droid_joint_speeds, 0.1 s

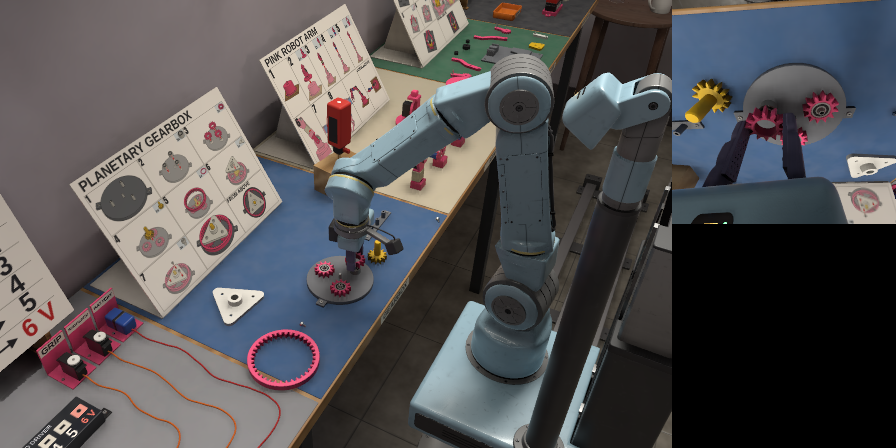R joints 4 5 23 130 -17 53 -4, 373 96 47, 0 0 -100, -18 98 0, 39. Torso joints 326. Base. Camera -79 922 900, 40 -67 -62, -87 -50 -1

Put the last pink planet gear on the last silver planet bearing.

[-0.02, 0.06, 0.00, 0.06, 0.00, -0.14, 0.08, 1.00, 0.000, 0.000, 0.000, 0.00]
